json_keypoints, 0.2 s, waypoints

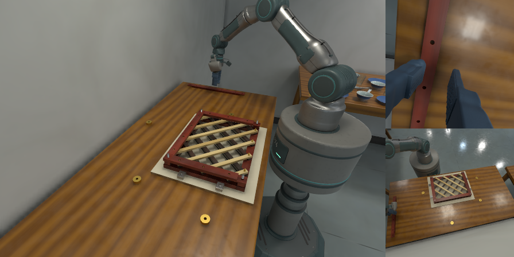R 399 -533 62, 6 13 -99, 45 88 14, 37. Base. Camera 585 742 576, -3 -83 -56, -100 3 2
{"arm": {"points": [392.5, -547.9, 180.4, 386.5, -558.0, 57.6, 412.2, -507.7, 65.5]}, "base": [0.0, 0.0, 0.000]}

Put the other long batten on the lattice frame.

{"arm": {"points": [388.3, -562.4, 165.6, 383.1, -574.1, 42.9, 405.9, -522.3, 50.3]}, "base": [-0.6, -1.1, 0.000]}
